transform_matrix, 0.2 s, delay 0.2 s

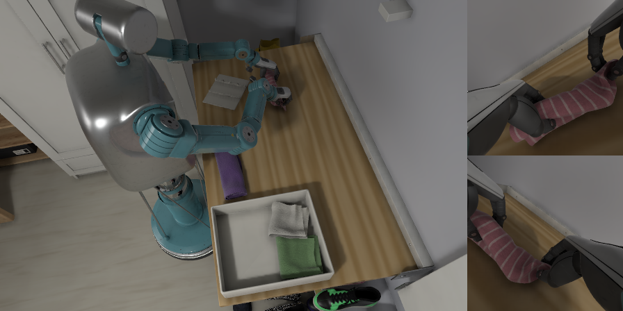R 594 1 823, 8 20 -98, 98 -21 3, 2, tips 15 41 123, 21 57 125, 4 58 125. L 628 143 818, -1 -17 -98, -98 20 -2, 17, tips 15 -32 124, 21 -63 125, 4 -64 125. Base. Camera 49 -811 1915, 18 52 -84, 88 -47 -11
right matrix: 0.195 0.978 0.077 0.594 0.958 -0.207 0.199 0.001 0.211 0.035 -0.977 0.823; gripper: 0.002; thumb: 0.015 0.041 0.123; index: 0.021 0.057 0.125; middle: 0.004 0.058 0.125
left matrix: -0.201 -0.980 -0.014 0.628 -0.964 0.200 -0.174 0.143 0.173 -0.022 -0.985 0.818; gripper: 0.017; thumb: 0.015 -0.032 0.124; index: 0.021 -0.063 0.125; middle: 0.004 -0.064 0.125
base: 0.000 0.000 0.000

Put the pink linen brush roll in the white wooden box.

right matrix: 0.195 0.978 0.077 0.594 0.958 -0.206 0.199 0.002 0.211 0.035 -0.977 0.837; gripper: 0.000; thumb: 0.017 0.054 0.118; index: 0.020 0.048 0.122; middle: 0.004 0.053 0.123
left gripper: 0.002; thumb: 0.015 -0.035 0.123; index: 0.021 -0.061 0.124; middle: 0.004 -0.064 0.124
